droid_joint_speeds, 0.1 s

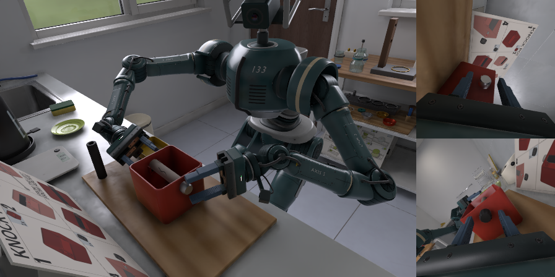R joints 97 28 -115 76 28 48 -89, 548 35 94, 0 100 -3, 89 -2 -45, 55. L joints 19 49 -17 128 22 -39 -54, 538 214 94, 93 -35 -8, 9 1 100, 55. Torso joints 247. Base. Camera 806 594 512, -55 -65 -53, -73 68 -7

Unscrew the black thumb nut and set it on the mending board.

[0.04, -0.05, -0.06, 0.02, 0.14, -0.07, 0.10, 0.85, 0.12, -0.08, -0.09, -0.09, -0.01, -0.02, -0.04, 0.86, -0.004, 0.000, 0.000, 0.00]
